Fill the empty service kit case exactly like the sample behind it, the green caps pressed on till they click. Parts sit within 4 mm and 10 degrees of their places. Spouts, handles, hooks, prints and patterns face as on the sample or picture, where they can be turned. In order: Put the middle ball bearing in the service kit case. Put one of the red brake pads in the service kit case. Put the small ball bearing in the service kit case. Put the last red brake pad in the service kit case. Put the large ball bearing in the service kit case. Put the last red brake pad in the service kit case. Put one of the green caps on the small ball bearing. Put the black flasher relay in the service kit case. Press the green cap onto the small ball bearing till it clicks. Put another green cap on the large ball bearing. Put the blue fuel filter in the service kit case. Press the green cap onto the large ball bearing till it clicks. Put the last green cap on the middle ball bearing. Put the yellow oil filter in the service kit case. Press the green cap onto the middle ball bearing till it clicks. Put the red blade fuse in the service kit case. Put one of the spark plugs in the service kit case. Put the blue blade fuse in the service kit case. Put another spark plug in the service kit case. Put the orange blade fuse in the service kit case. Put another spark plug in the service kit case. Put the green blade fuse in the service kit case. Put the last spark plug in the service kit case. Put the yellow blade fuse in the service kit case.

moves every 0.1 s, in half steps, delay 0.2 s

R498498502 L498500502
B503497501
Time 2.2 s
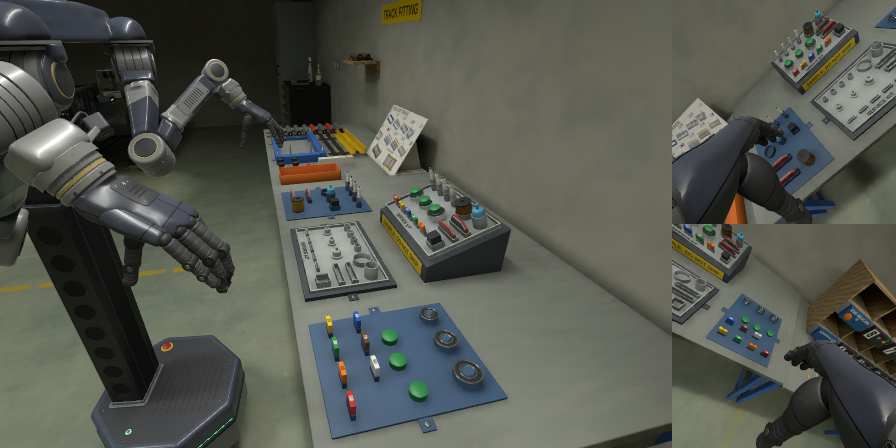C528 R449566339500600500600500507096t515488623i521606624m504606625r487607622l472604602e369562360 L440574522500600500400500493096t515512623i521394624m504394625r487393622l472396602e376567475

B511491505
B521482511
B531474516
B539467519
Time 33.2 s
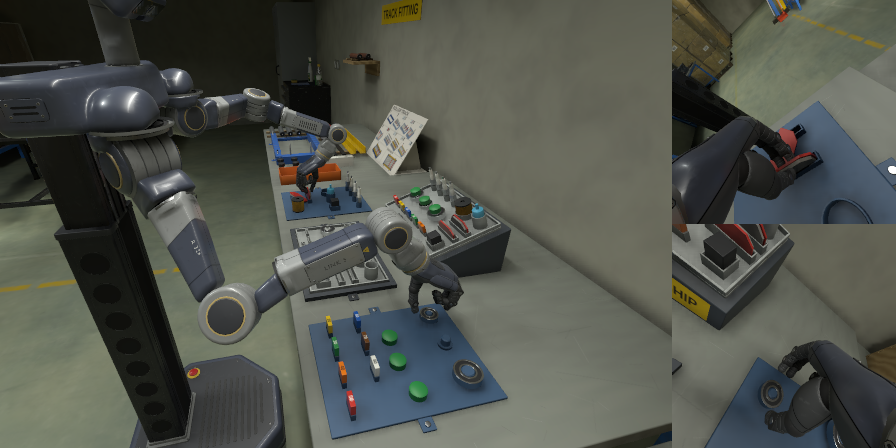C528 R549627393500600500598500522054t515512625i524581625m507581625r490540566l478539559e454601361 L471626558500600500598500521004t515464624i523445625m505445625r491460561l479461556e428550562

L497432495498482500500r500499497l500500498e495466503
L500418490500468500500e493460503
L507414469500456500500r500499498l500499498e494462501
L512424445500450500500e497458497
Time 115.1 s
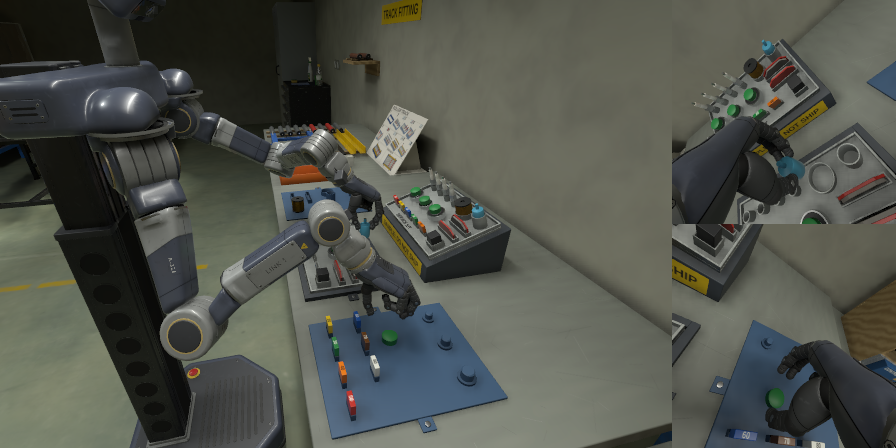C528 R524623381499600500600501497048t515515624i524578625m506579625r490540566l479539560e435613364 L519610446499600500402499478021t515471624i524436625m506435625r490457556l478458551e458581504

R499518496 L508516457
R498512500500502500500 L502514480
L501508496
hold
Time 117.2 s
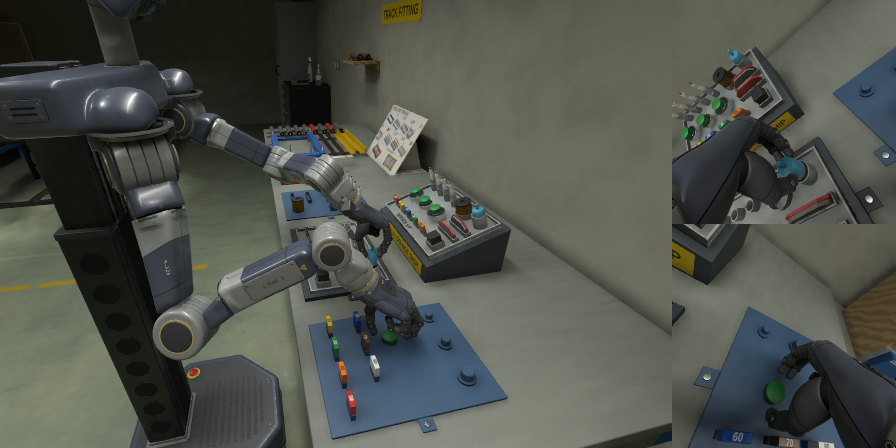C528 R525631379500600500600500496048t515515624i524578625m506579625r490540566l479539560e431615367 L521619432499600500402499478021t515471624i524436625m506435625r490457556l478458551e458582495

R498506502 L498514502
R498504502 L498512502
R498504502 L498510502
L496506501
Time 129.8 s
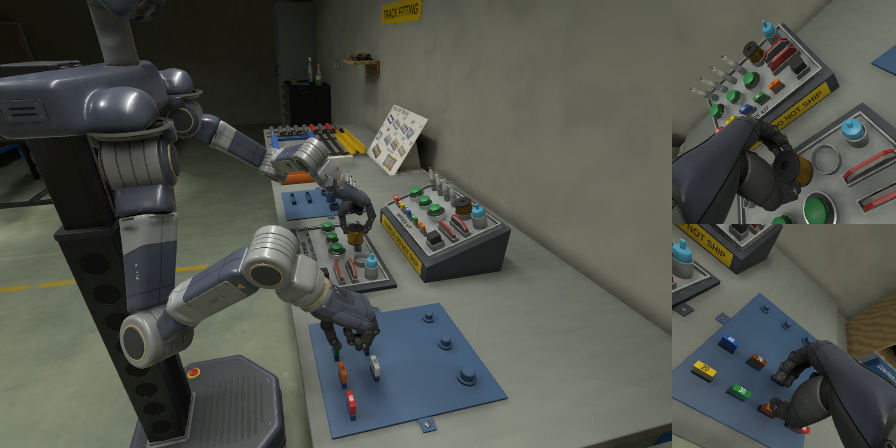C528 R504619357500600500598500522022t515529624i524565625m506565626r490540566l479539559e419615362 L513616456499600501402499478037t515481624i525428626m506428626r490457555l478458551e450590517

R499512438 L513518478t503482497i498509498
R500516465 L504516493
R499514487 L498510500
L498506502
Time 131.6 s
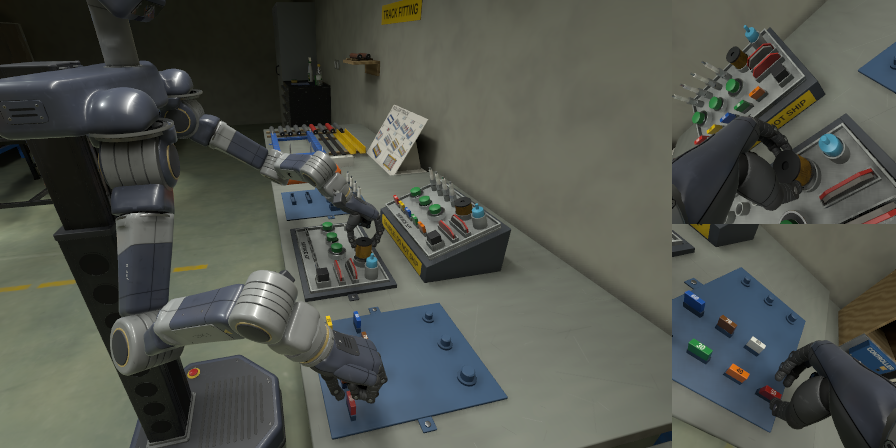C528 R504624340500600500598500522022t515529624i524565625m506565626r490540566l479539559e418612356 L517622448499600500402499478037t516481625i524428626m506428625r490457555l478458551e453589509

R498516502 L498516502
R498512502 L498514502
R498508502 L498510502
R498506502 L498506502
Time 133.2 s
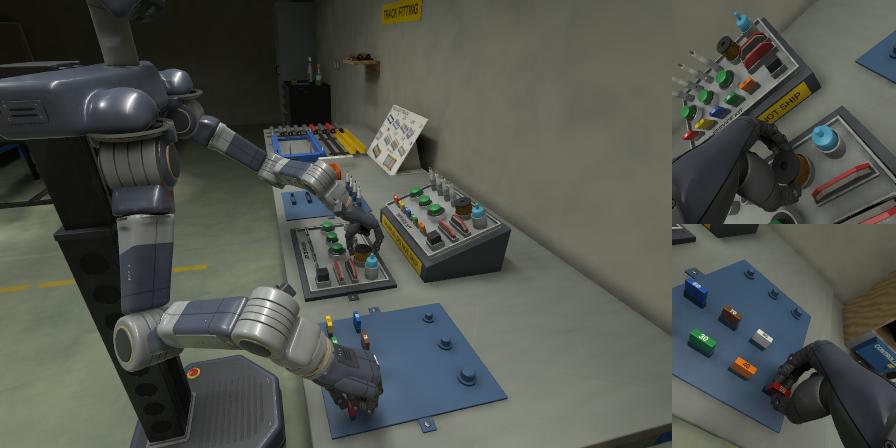C528 R504630340500600500598500522008t515535624i524558625m506557625r490540566l479539559e418614359 L516627448499600499402499478045t514485625i524425625m506425625r490457555l478458551e451592509

L500464502r500502507l501502506
R498496502t500508498i499498499m500495498r500500499 L499456506r500501503l501501503e513478505
R498484502t501516495i499496498m499492497r500500497l501501498 L497452522500502500500r500500502
R497468503t502520493i499494497m499490496 L497452540r500500502l500500502
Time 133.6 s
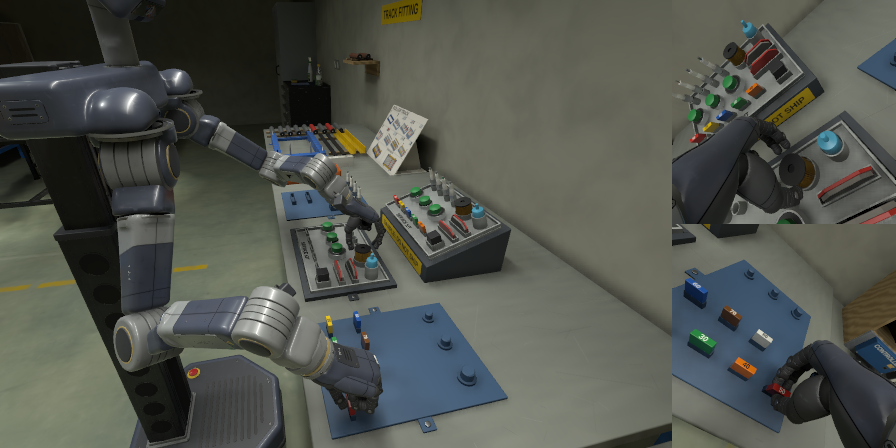C528 R504630340500600500598500522007t515534624i524556625m506556625r490540566l479539559e418613359 L517620449499600499402499478051t515487624i524421625m506420626r490459562l479461556e453589510

R496454507t502518494i499493497r500500497l501501497 L497458553500504500500r500500503
R496450518t501517494i498492497r500500497 L497466561t500499500
R490454547t501516494r500500497l500500498 L497476567500504500500r500500502l500500502
R483464578r500500497l500500498 L497482569500504500500e481500549
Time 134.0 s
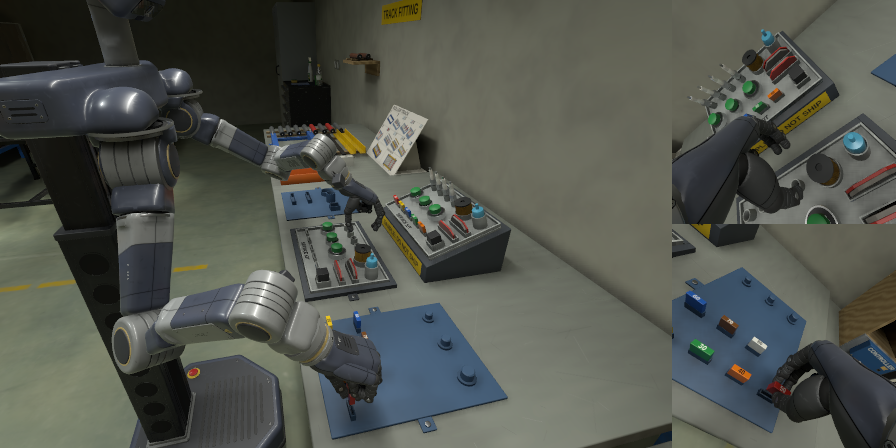C528 R504621341500600500598500522004t515537624i524556625m506555626r490540562l479540556e419611356 L516611459499600499402499480052t515487624i524421625m506420626r490459564l478461558e451587517

R478480600 L497486571500504500500
R477492605r500501497l500501498 L499488571500504500500l501500501
R477496605 L499490569500504500500
R477498605r500501498l500501498 L497492569500504500500
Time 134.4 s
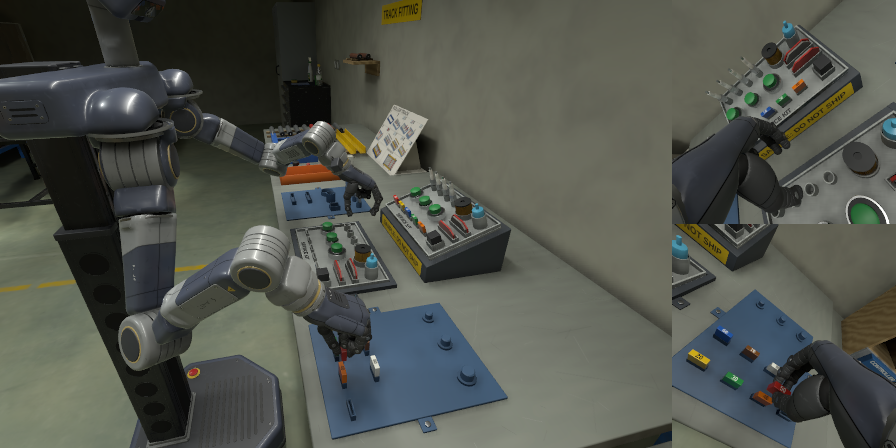C528 R500616361500600500598500521004t515537624i523557625m506555626r490540559l479540554e419616363 L516608474499600499401499483051t515486625i524421625m506420626r490459566l478461559e446588528

R479500606 L497494569500504500500e469502540
R478500608r499501498l500501498 L497496571502506498500e469500540
R476498607 L497496571502506498500e468502536
R477500605 L497498569500504500500e467504530
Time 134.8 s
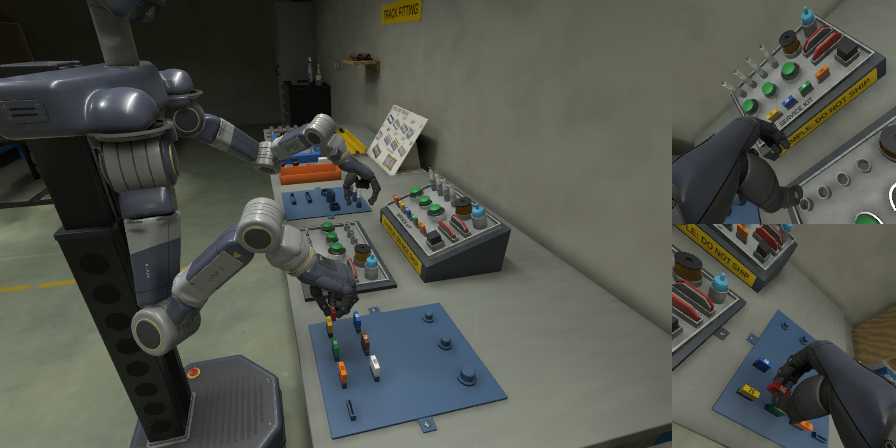C528 R496616384500600500598500522004t515537624i523557625m506555626r490541557l478541552e417620375 L516607489499600500401499487051t515486625i524421625m506420626r490459566l479461560e439589536

R477500604e499504522 L499498569500504500500e469502528
R477500604e509502506 L499498569500506500500
R477500604e522498493 L499498569
R477498605e541492480 L497498569500504500500
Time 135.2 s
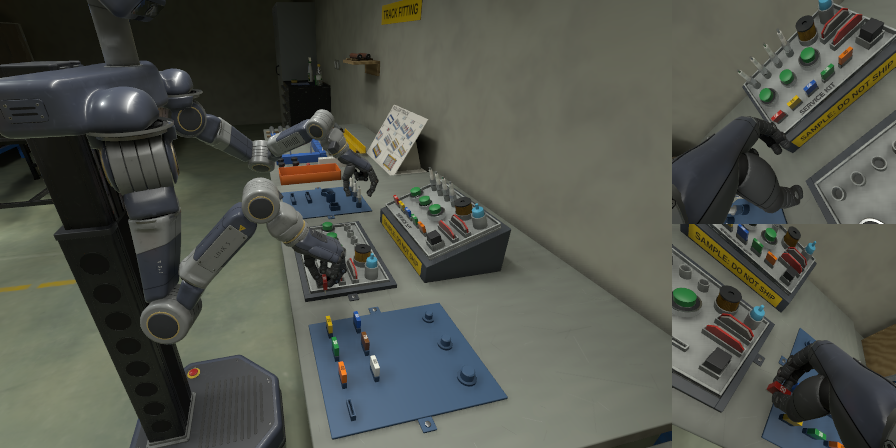C528 R491616407500600499598500521004t515537624i523557625m506555626r490542556l478542551e417621381 L516607505499600500400499491051t515486625i524421625m506420626r490459566l479461560e432590543

R477500605 L497500569500506500500
R479500604502500500500 L499500569
R479500604 L497500567500504500500
R479500606 L497500567500504498500
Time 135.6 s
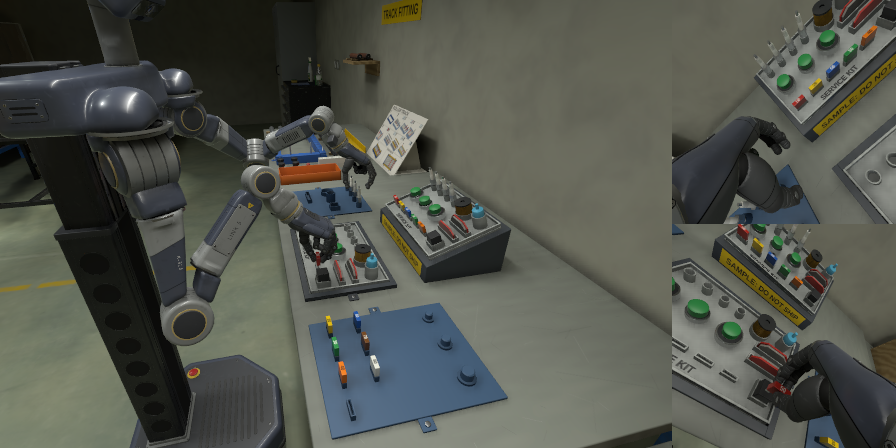C528 R486616430500600499598500522004t515537624i523557625m506555626r490542556l478542551e430619378 L516607520499600500400499494051t515486625i524421625m506420626r490459566l479461560e426590547

R476500607 L497500569500504498500
R474500607e586470558 L497502569500504500500
R475502605e573470567 L497502567500504500500
R477504605e555470576 L498504565502504500500e488488516
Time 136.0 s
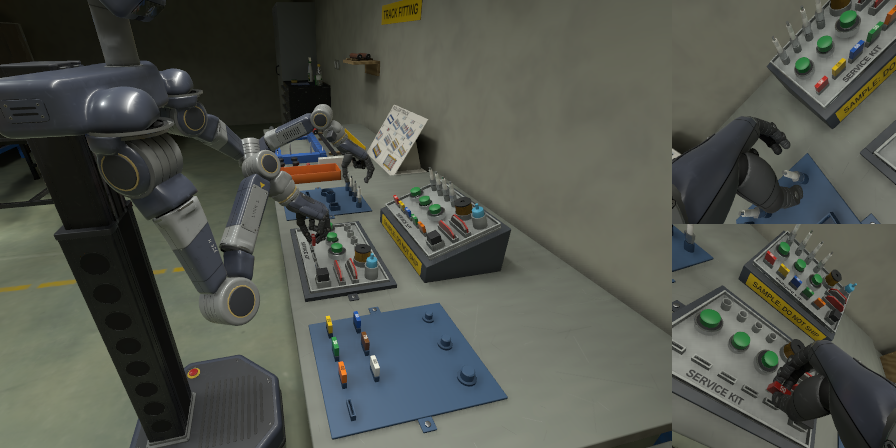C528 R482617454500600499598500521004t515537624i523557625m506555626r490542556l478542551e450613387 L516608535500600500400500498051t515486625i524421625m506420626r490459566l479461560e421589550

R477508604e540472580 L497504559e489488514
R476512601t500515494m499490495r500501500e526472577 L497506551500502500500e492492508
R479516587 L498508538e495496505
R483518568 L498508526
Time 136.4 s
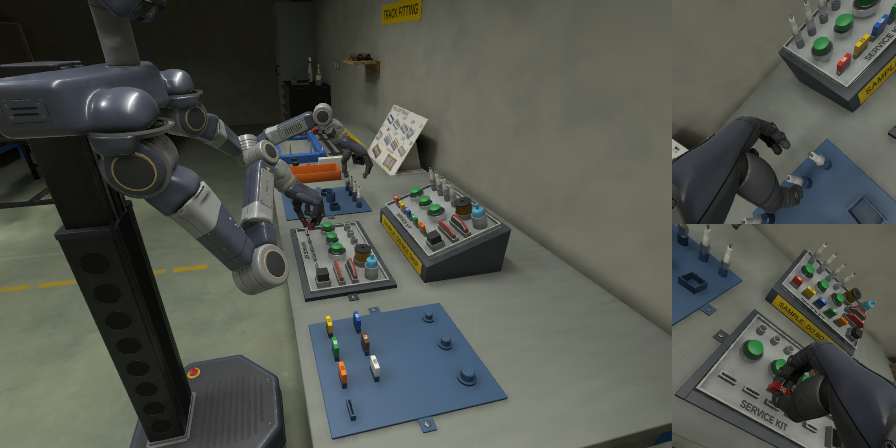C528 R477619477500600499598500521004t515537624i523556625m506555626r490542556l478542551e459606404 L516609549499600500400499500051t515486625i524420625m506420626r490459566l479461560e419587553

R489522541 L499510512
R495522515 L499510504
R498514502 L498506498
hold
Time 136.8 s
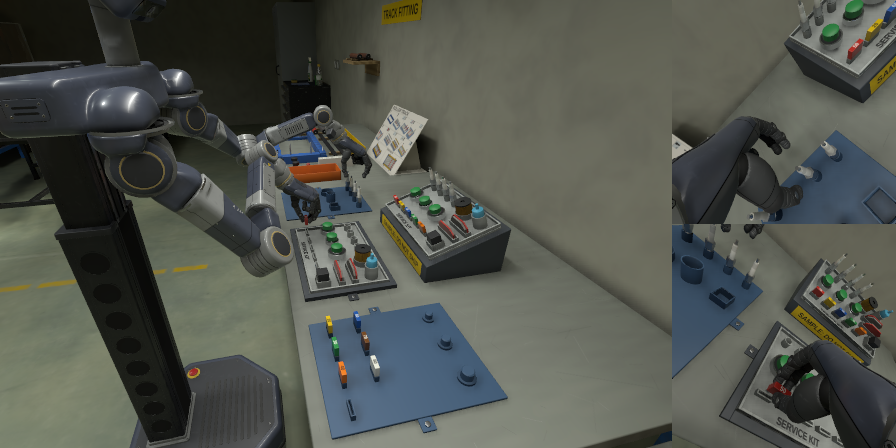C528 R475623487500600500598500521004t515537624i523556625m505555625r490543556l478542551e459605411 L516612553499600500400499500051t515486625i524420625m506420626r490459566l479461560e418588553

hold
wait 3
R499500494 L499496494
hold
R499498496
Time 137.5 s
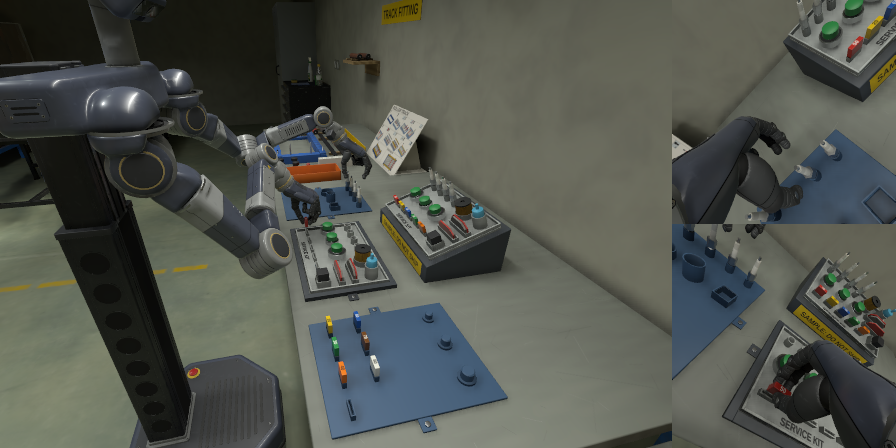C528 R475624487500600500598500522004t515537624i523556625m505555625r490543556l478542551e459605410 L516612553499600500400499500051t515486625i524421625m506420626r490459566l479461560e418588553

hold
hold
R500502500498496498500 L498508498500502498500t500497500i500503500m500504500
R500506502499492496500 L498520498t500490500i500510500m500510500
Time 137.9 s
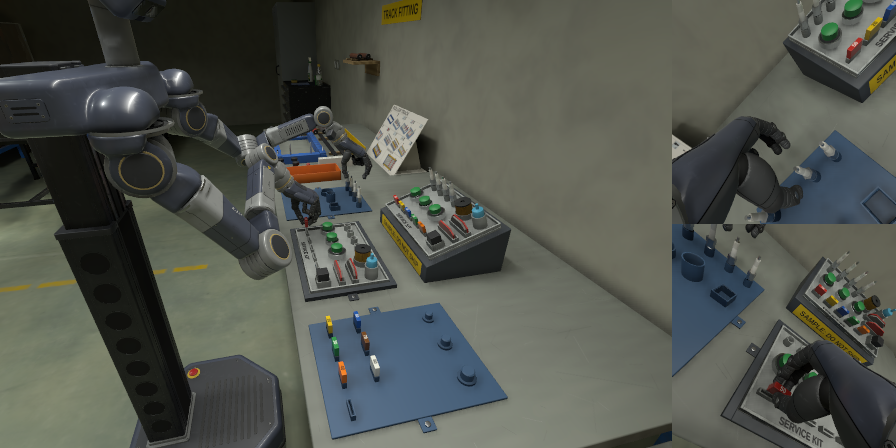C528 R475624487500600500598500522004t515537624i523556625m505555625r490543556l478542551e459605410 L516612553499600500400499500051t515486625i524421625m506420626r490459566l479461560e418588553

R500508500501494496500 L496526499t500495500i500502500m500502500l500500499
R498508498 L496528499t500498500i500502500m500503500l500501500
R498508498 L498528498t500496500i500504500m500504500
R498510498 L498528498t500494499m500505499l500500499
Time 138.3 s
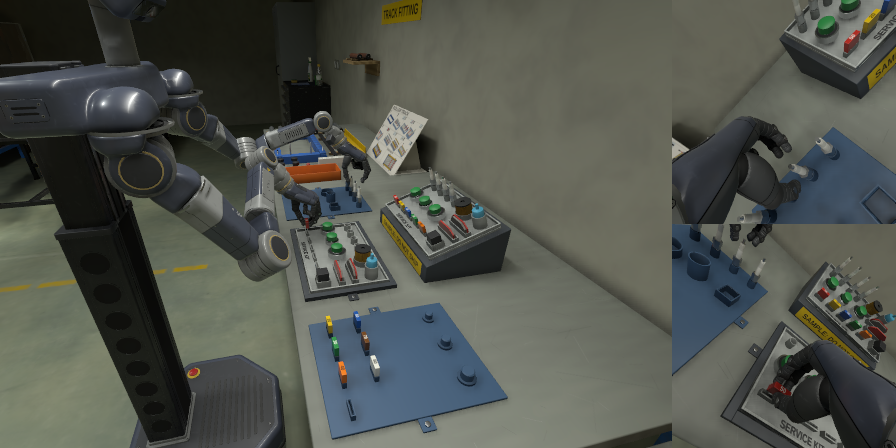C528 R476626487502600500597498525004t515537624i523556625m505555625r490543556l478542551e458606409 L516617553500600500400500501040t515480625i524425625m506425626r490459566l479461559e416591552

R498510498 L498530498t500497500i500503500m500503500l500499500
R498508498 L498528498t500496499i500502499m500503499
R498506498 L498524498t501491498i499505499m500505499r500500498l500500498
R498506498 L498518498t500501500i499500500m499500500r500500501l500501500
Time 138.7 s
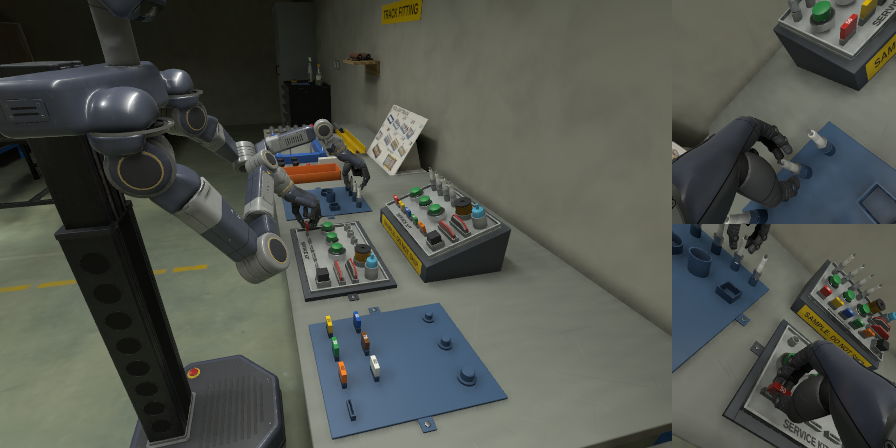C528 R476628487502600500597498525004t515537624i523556625m505555625r490543556l478542551e458607408 L516624553500600500400500501030t515476624i524430625m506431625r490459566l479461560e415593550

R498504498 L498512498t500503501i500499501m500498501l500500501
R498502498 L498510498t499505501
R498502498 L498506498
hold
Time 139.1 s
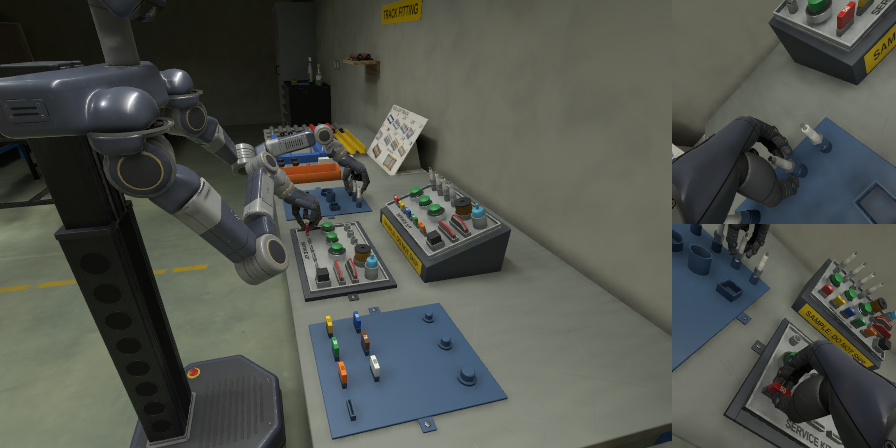C528 R476629487502600500597498525004t515537624i523556625m505555625r490543556l478542551e457607408 L516627553500600500400500501029t515475624i523431625m506431625r490459566l478461560e415595549

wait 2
R498500498t500508498i500496499m500495498 L498498498t500495500i500506500m500506500
Rt499500500i500499500m500499500 L498500498
R498500498t500499500i500501500m500501500 Li500506499m500506499
Rt500498500i500503500m500503500 Lt500496500i500506499m500506499
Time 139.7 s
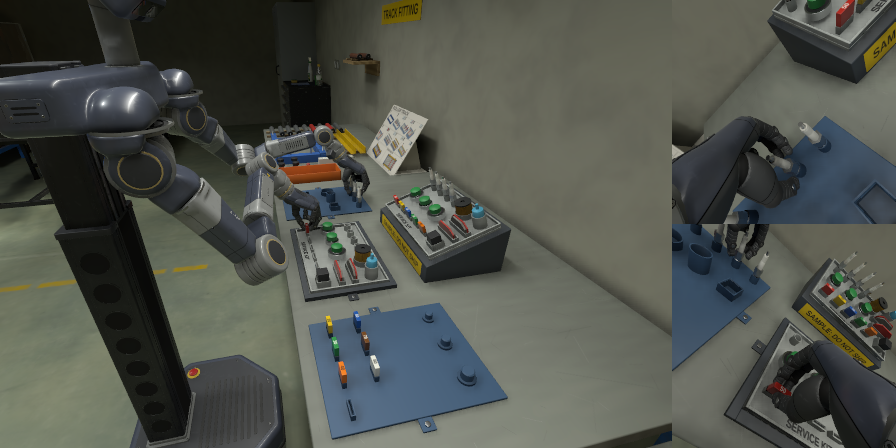C528 R476629487502600500597498525005t515536624i523556625m505555626r490543556l478542551e457607408 L516628553500600500400500501025t515473624i524434626m506434626r490459567l478461560e415595549

Rt500497500i500504500m500504500 Li500505500m500505500
Rt500494500i500506500m500508500r500499502l500499501 Lt500497500i500504500m500504500
R498488498t500496500i500505500r500497503l501497503 Lt500501500i500499500m500504500
R499474496i500504500m501505500r500498506l500499504 Lm500505500
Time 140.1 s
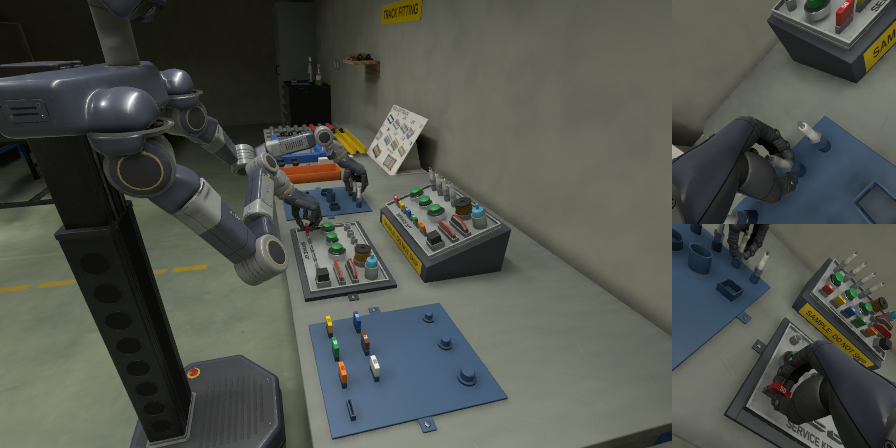C528 R476629487502600500597498525010t514533624i523559625m505558626r490543556l478542551e457607408 L516628553500600500400500501015t515470624i524440625m506440625r490459567l478461560e415595549

R503464488l500499503 Lm500505500
R506462475r500500503l500501504 Lt500496499i500502499m500501499r500500499
R512470454r500500502l501499504 Lt501491498i499505499m500501498r500500497l501500498
R521480435r500500502l501499504e500508453 Lm500501498l501500497
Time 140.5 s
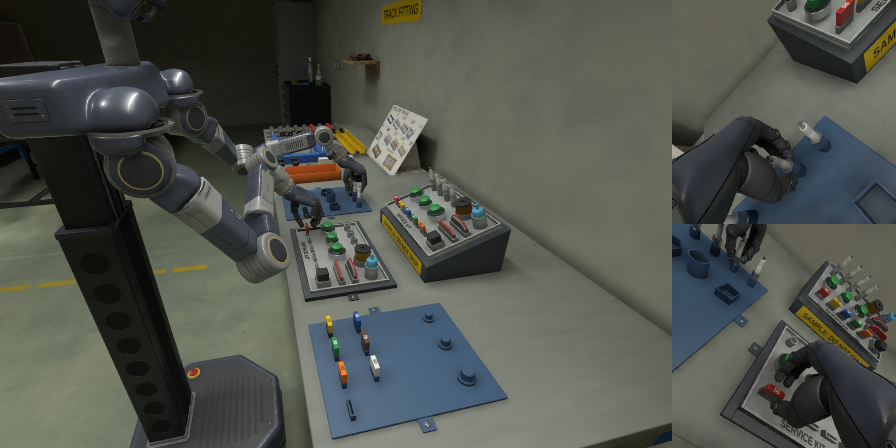C528 R476624486502600500597498525020t514529624i523564625m506565626r490540562l478540555e459606408 L516628553500600500400500501014t515471624i524439625m506445626r490459567l478461560e415595549

R522486427r500500502e494512443 Lt501492498m499503498r500500497
R523490425r500500502e484516443 Lt501492498i499506498m499504498r500500497l501500497
R523494425r500500502e478516444 Lt501490497i499507498r500500497
R523494425 L498496498r500500497l500500498
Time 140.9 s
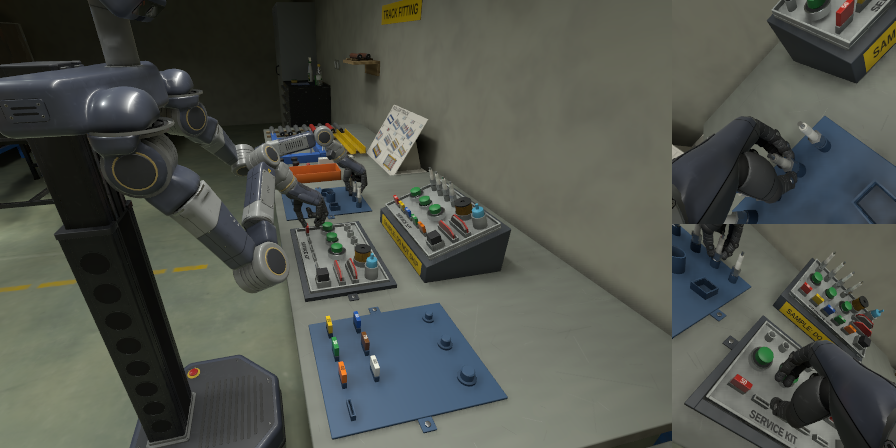C528 R481620472502600500597498525021t514529624i523565625m506565626r490540564l479539559e457609396 L516628553500600500400500501011t515468624i524440625m506444624r490459563l479461557e415595549

R522496427 L498482498t501489497i499507498r500500497l500500498
R523496425500502500500 L498466498m500504499l500500498e505482513
R523498425 L498456498r500499497l500499498
R523498425 L497452497t501489497i498508497l500499498
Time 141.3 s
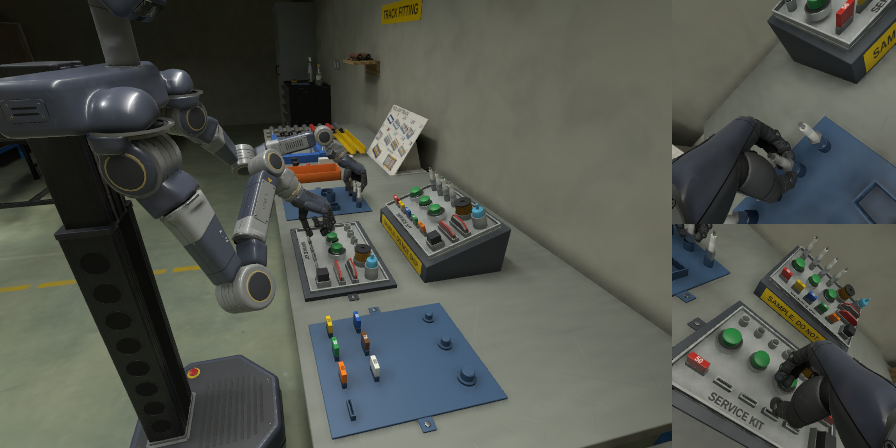C528 R486619456502600500597498525021t514529624i523565625m506565626r490540566l479539560e449613384 L516626553500600500400500501010t515467624i524440625m506445624r491460559l479461554e415594550

R523498425498502502500 L498436489t501487496i498509497m500504498r499499498
R522498427e461508471 L499422477t501486496m500505498r499499499l500499499
R524500428e460508475 L497424448t502485496i498510497l500499499
R523500425e457508482 L497436421r500499499
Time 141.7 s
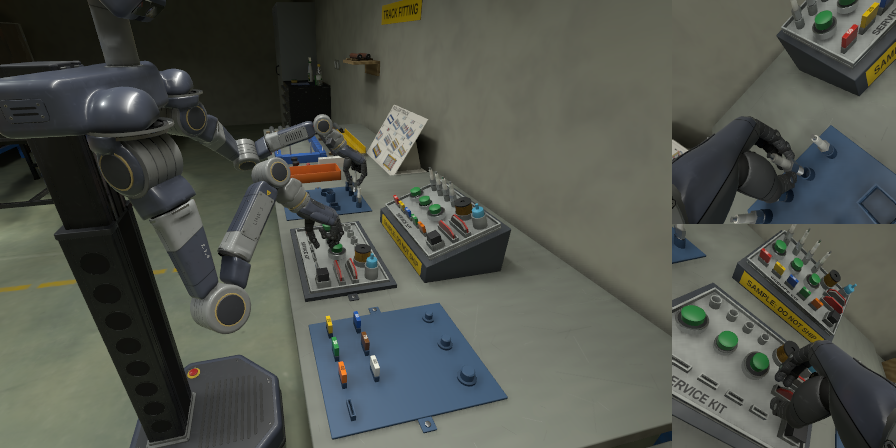C528 R491618442501600500597499524021t514529624i523565625m506565626r490540566l479539560e440616379 L516616552500600500400500501009t515467624i524441625m506445624r490459557l479460552e417590552

R523500423e462508487 L495462401t502485495r500499499
R523500425500502500500e468504489 L495486390i498511496r500499499
R522500427 L494498386
R522500427 L494500386
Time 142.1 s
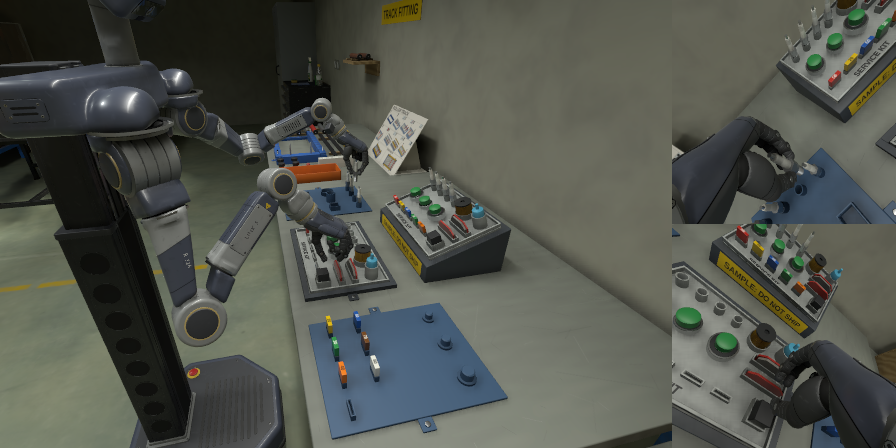C528 R496618426501600499597499524021t514529624i523565625m506565626r490540566l479539560e431618375 L516603537500600500400500501009t515467624i523440626m506445625r490458556l478459551e421587552

R524502428 L494498388e538500476
R522502427500502502500 L496498389e542496475
R523504425 L496500389e544498467
R522504427 L494504386e546498459
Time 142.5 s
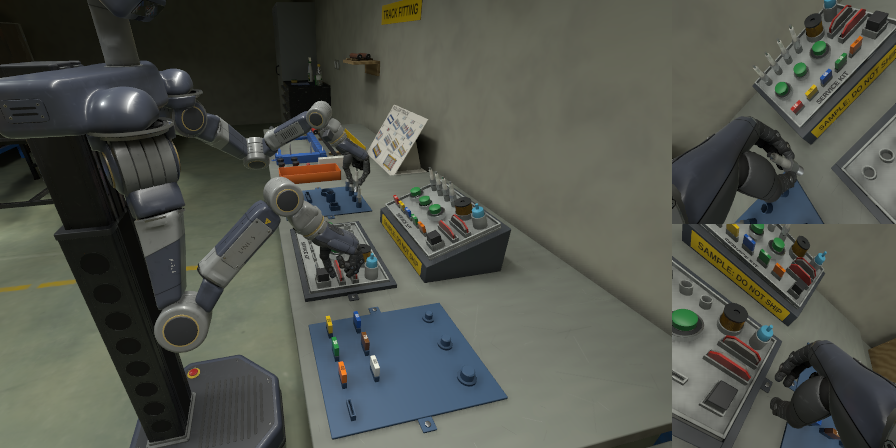C528 R502619409501600500597500523021t514529624i523565625m506565626r490540566l479539560e426618372 L515603509500600500400500501009t515467624i523441626m506445625r490457556l478459551e431588545

R521504433 L494510388e547498455
R517506440 L494516390e546500449
R515510452 L495526394e538504447
R510510465 L495538403e530508447
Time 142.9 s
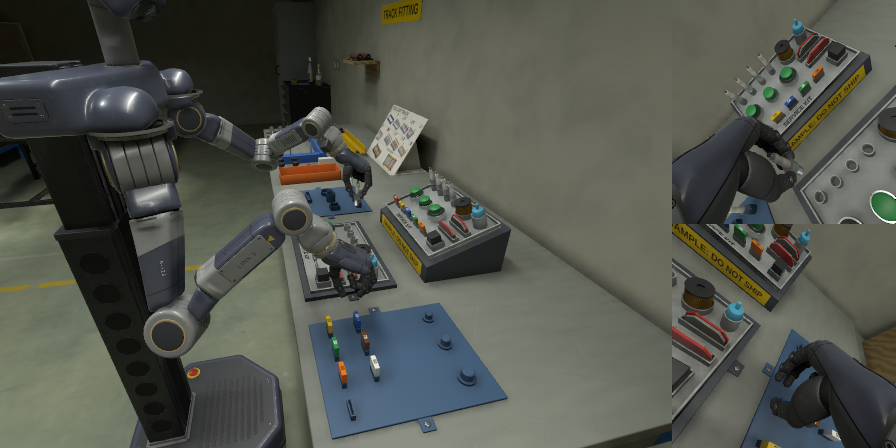C528 R507620395500600500597500522021t514529624i523565625m506565626r490540566l479539560e425617369 L514604488500600500400500501009t515467624i523441626m506445625r490457556l478459551e438588538

R504512480 L496550423e515516458
R502512492 L495556448
L497548475
L497534493
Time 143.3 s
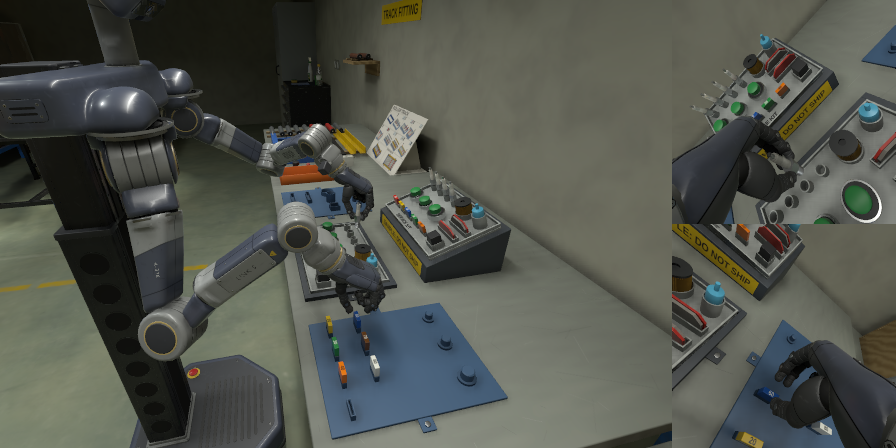C528 R510622387500600500597500522021t514529624i523565625m506565626r490540566l479539560e424617368 L514613467500600501400500501009t515467624i523441626m506445625r490457556l478459551e445589528

L498516502
hold
hold
hold
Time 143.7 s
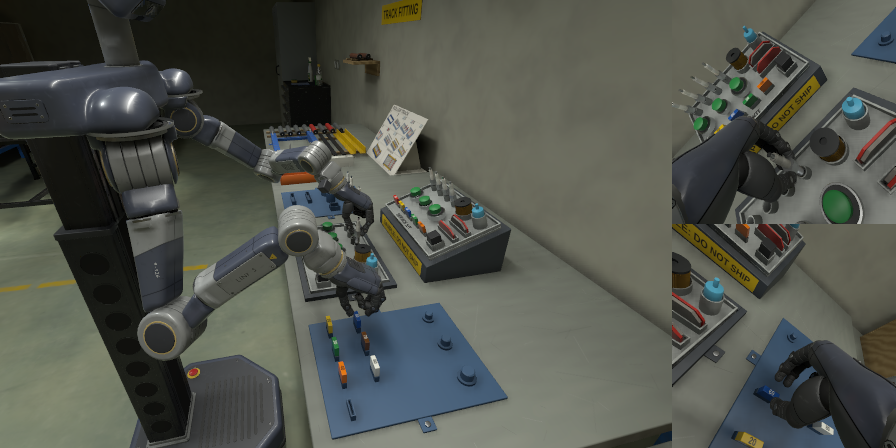C528 R510623386500600500597500522021t514529624i523565625m506565626r490540566l479539560e423617368 L513621463500600500400500501009t515467624i523441626m506445625r490457556l478459551e443593525

hold
Li498512495m500504498
R495500503 L497498503
hold
R497498503 L497498503
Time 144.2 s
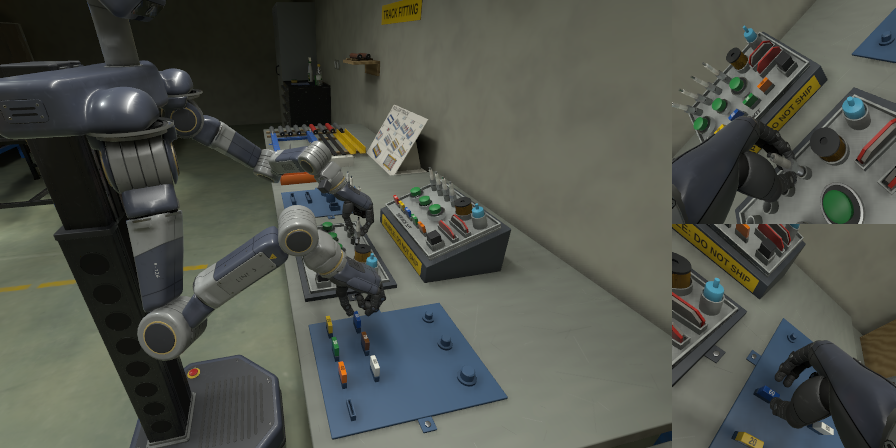C528 R510623386500600500597500522021t514529624i523565625m506565626r490540566l479539560e423617368 L514621463500600500400500501009t514467624i523441625m506445625r490457556l478459551e443593525

hold
hold
R496504499502502500500 L498504502497498497500
R496512499 L500510502495496497500m500503499
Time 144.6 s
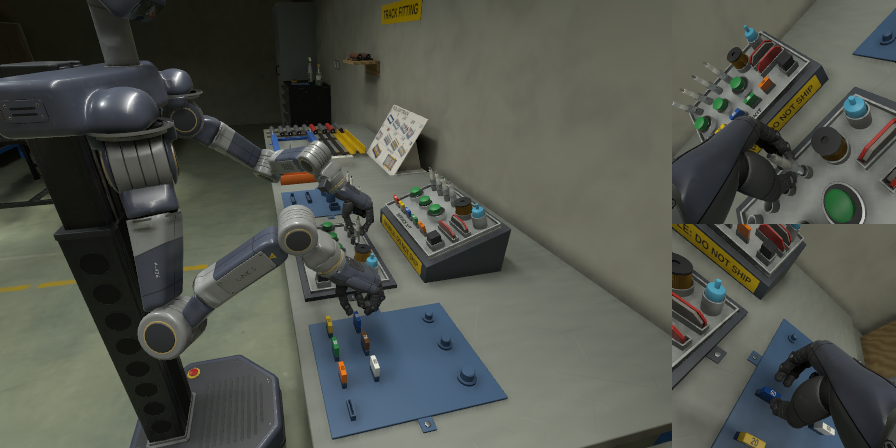C528 R510623387500600500597500522021t514529624i523565625m506565626r490540566l479539560e423617369 L513620464500600500400500501009t514467624i523441625m506445624r490457556l478459551e443593526

R496514501 L500518502
R498514502 L500522502
R498516502 L498522502
R498514502 L498520500
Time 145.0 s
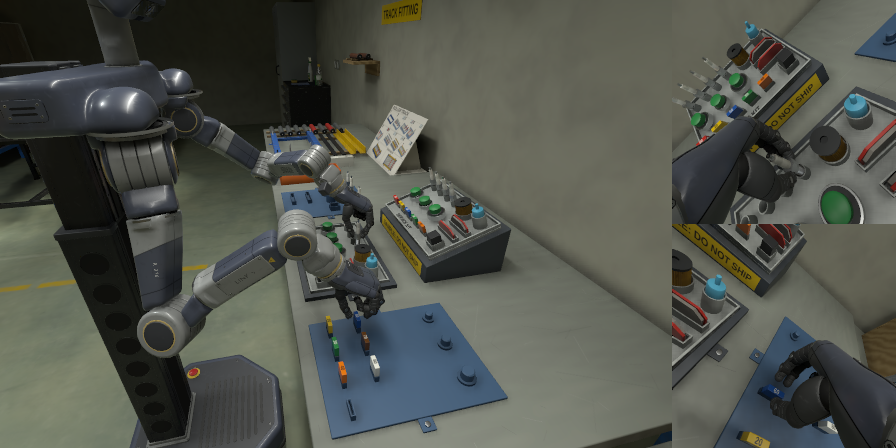C528 R509626387500600500598500522021t514529624i523565625m506565626r490540566l479539560e421618371 L514624464501600498400501499009t514467624i523441625m506445625r490457556l478459551e441596526

R498510500 L498514500
R498506500 L498508502
hold
R498500502 L498500500
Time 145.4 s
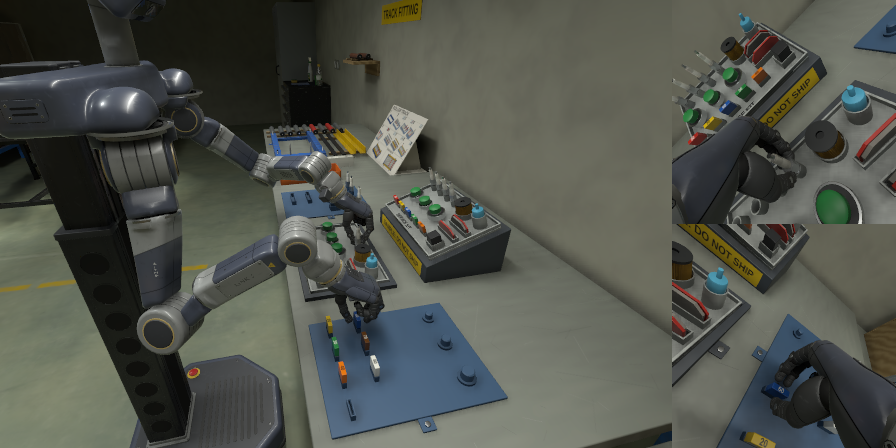C528 R509629387500600501598500521021t514529624i523565625m506565626r490540566l479539560e420619373 L514627464501600498400501499009t514467624i523441625m506445625r490457556l478459551e440597525

hold
hold
R498500500t501504500i500496500m500495499 L498502500t502488496i499509497m500502499
R498502500t501505500m500494499 Lt501496499i500503499m500501500
Ri500495500m500494500 Lt500501500i500499500m500499500
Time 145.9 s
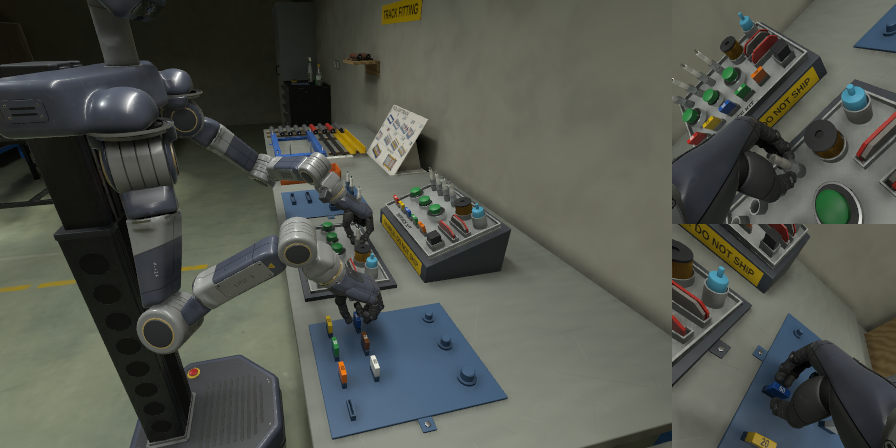C528 R509629387500600500598500521021t514529624i523565625m506565626r490540566l479539560e419619374 L514628464501600498400501499009t514467624i523441625m506445625r490457556l478459551e439597525

Rt500504500i500495500m500495500 Lt500502500i499498500m500498500
Rt500504500i500495500m500495500 Lt500503500i499497500m500496500
Rt500504500i500495500m500495500 L498498502t500504500i500496500m500495500
Rt500501500i500498500m500499500 L498480502t501508500i500492500m500487500r500500503l500501502e509488506
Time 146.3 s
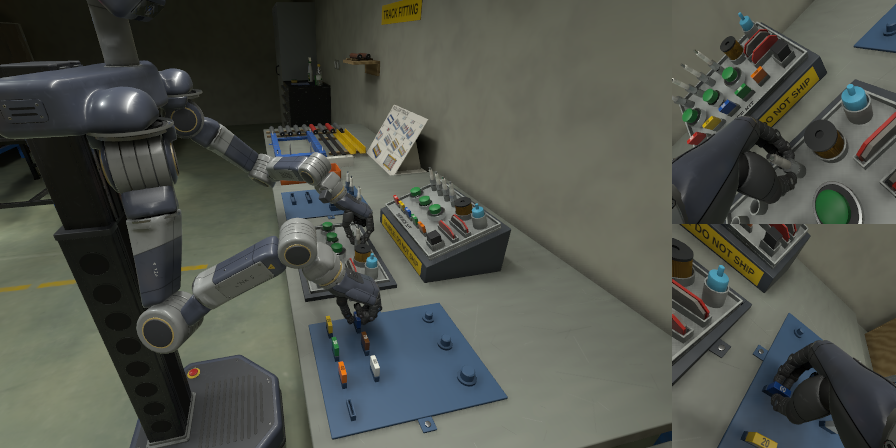C528 R509630387500600500598500522008t515535624i523558625m506558625r490540566l479539560e419619374 L514628464501600498400501499013t514470624i524439625m506444625r490457556l478459551e439597525

Rt500507498i500497499m500497498r500500499l500500499 L498458502t501505500m500489500r500501504l500502505e517480506
Rt501514495i499495497m499495496r500500497l500500497 L498432502t501502500r500502507l500501504e526470504
R498496502t502518493i498493497m499492496l501500497 L496416507r500501504e529464506
R498482502r500500497 L497428542r500499503l501500502
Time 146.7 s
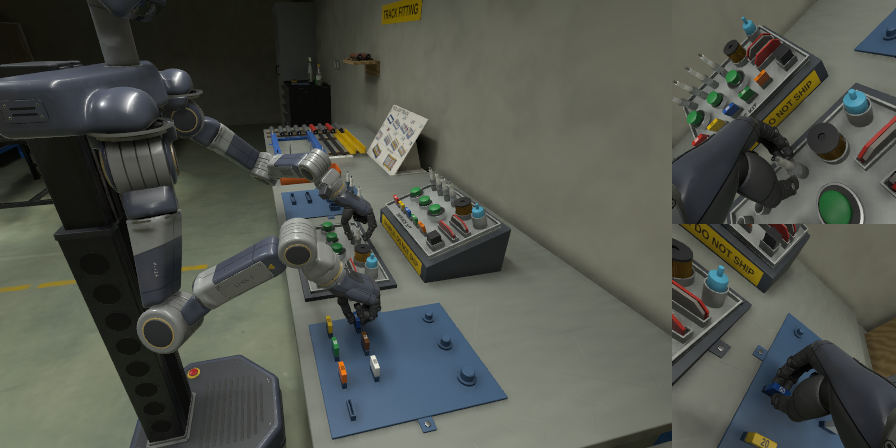C528 R509630387500600500598500522006t515535625i524556626m506556626r490540566l479539559e419619374 L514624464501600498400501499029t514476624i523432625m506433625r490458558l478460553e441595526

R498468502i498491497m500491496r500500497l501501497 L497454579r500500502
R494458511 L498474602r500500502l500500502
R488456526r500500497l500500498 L497484608l500500502e455500554
R478462554r500501497l500500498 L497492608r500500502e454500551
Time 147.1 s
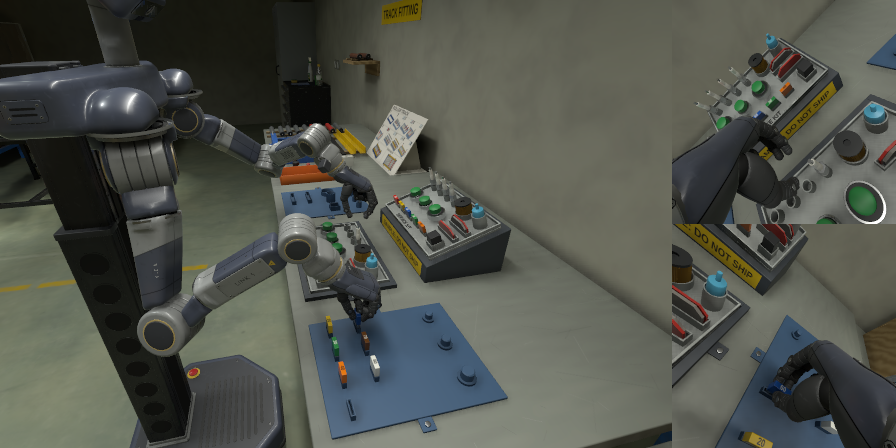C528 R509626387500600501598500522004t516538624i523557625m506556625r490540562l479539556e421618372 L514610473502600498400501499030t515476624i523431625m506430625r490458563l479460557e442590531

R468470581 L497494608502502500500r500501501e453500545
R462480596 L497496608r500501501e455502537
R460488600t501516494r500501498l500501498 L497498608l500501501e456500533
R459494602 L497500606e459498530
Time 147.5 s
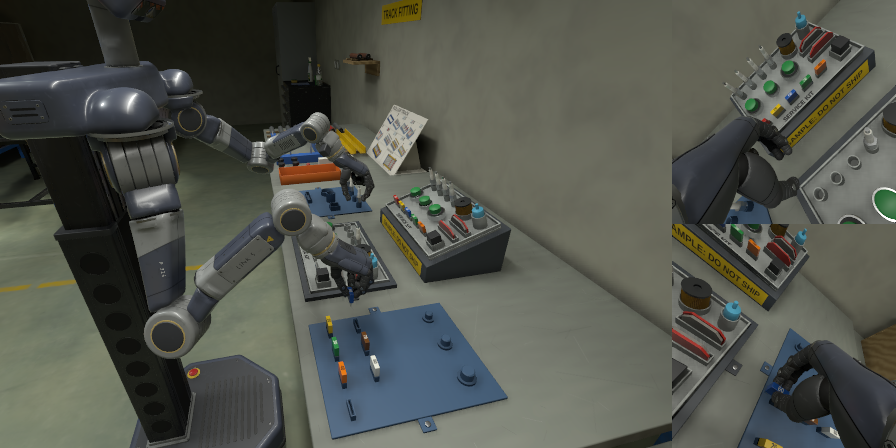C528 R505618398500600500598500522004t516537624i523556625m507556625r490541559l479540553e426617370 L514607496501600498400501500030t515476624i523431625m506430625r490459565l478460559e432591542

R459496602 L499498606
R461498602r499501499l500501499e544492512 L497500606502500502500l501500500
R462500600e557488512 L497500606
R462502600e562486524 L497500606
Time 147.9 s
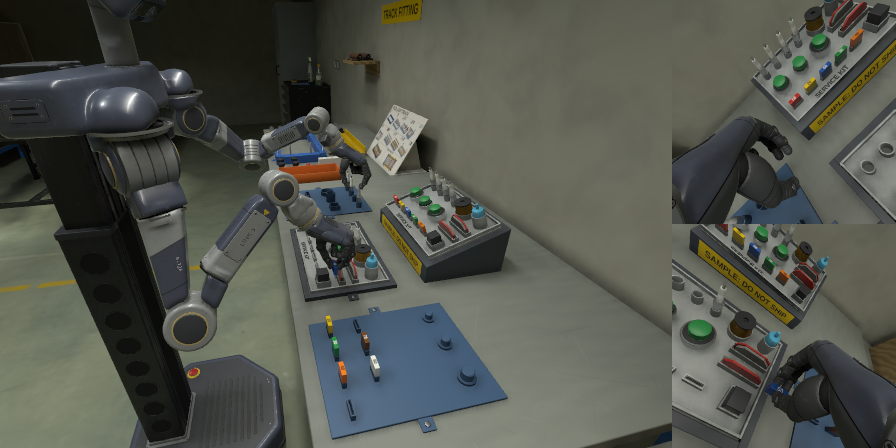C528 R497617420500600500598500521004t516537624i523556625m507556625r490541557l478541551e430618374 L513607520501600498400501500030t515476624i523431625m506430625r490460566l478461560e422591549

R459504602e566484537 L497502606
R459506602e563484547 L498504604
R460510598e555484555 L498506602502500500500
R467516585e538486551 L499508590
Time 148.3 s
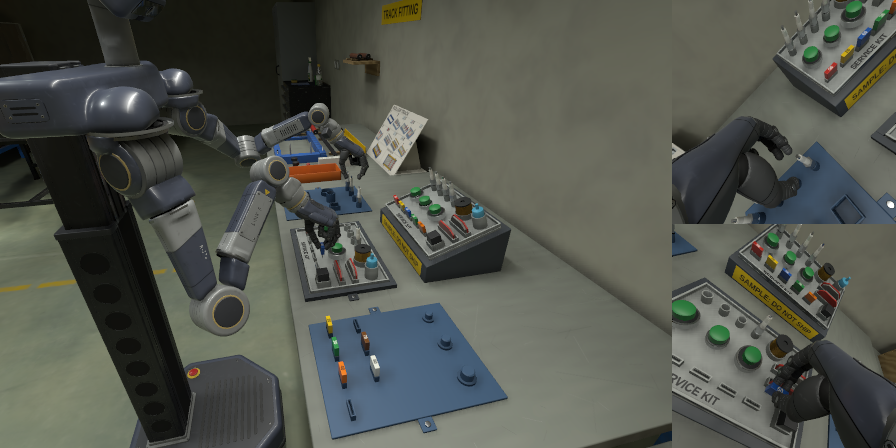C528 R488617443500600500598500521004t516537624i523556625m507556625r490542556l478542551e443615379 L513608543500600499400500500030t515476624i523431625m506430625r490460566l479461559e417588553

R473522568 L499510571
R481524541 L498512545
R490524516 L498516520
R496514501 L497510503
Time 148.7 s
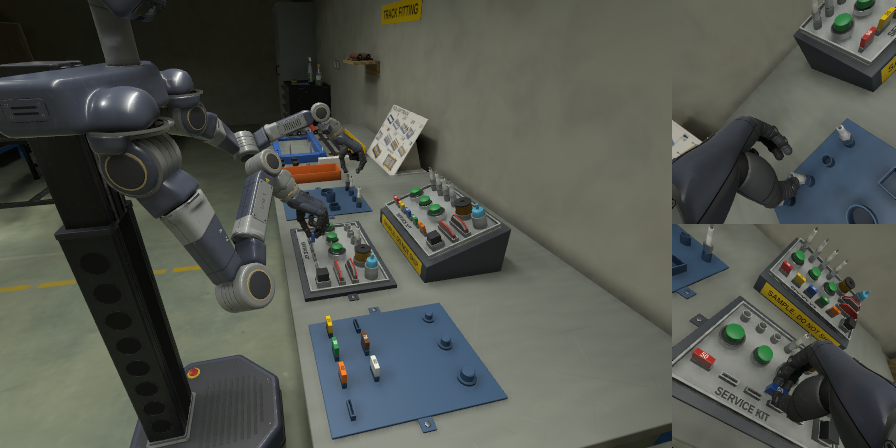C528 R481621463500600500598500521004t516537624i523556625m507556625r490542556l478542551e452612391 L513610565500600499400500501030t515476624i523431625m506430625r490460566l479461559e415585556

R498504498
hold
hold
hold
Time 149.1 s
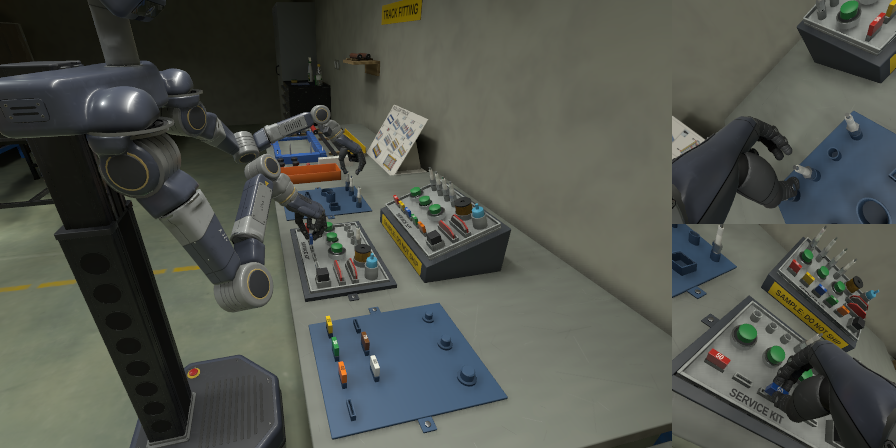C528 R480624464500600500598500521004t516537624i523556625m507556625r490542556l478542551e451613391 L513612567500600500400500500030t515476624i523431625m506430625r490460566l479461559e415586556

hold
R499498496t500515494r500501500 L499498496
R499498494 L499496494
hold
L499498496
hold
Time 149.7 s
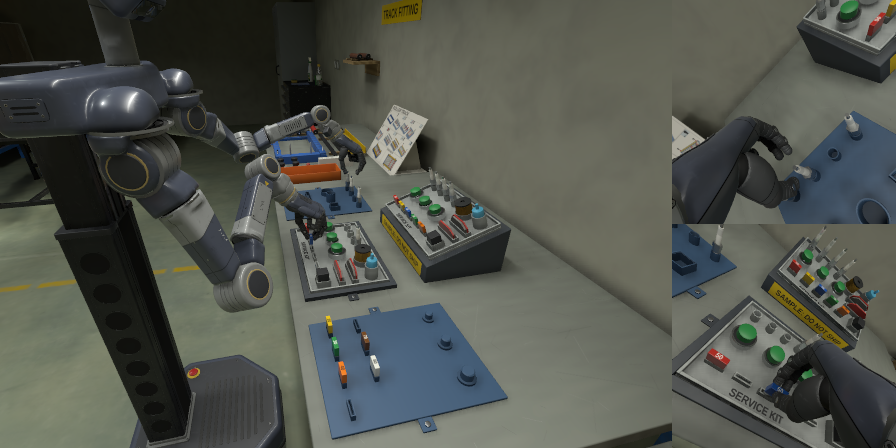C528 R480624464500600500598500522004t515537624i523556625m507556625r490543556l478542551e450613390 L513612566500600499400500500030t515476624i523431625m506430625r490460566l479461559e415586556

hold
R502502498500504498500 L498508500500502500500
R502506498503506497500 L498518500
R500508500 L498524498
R500508500 L498526498502500498500
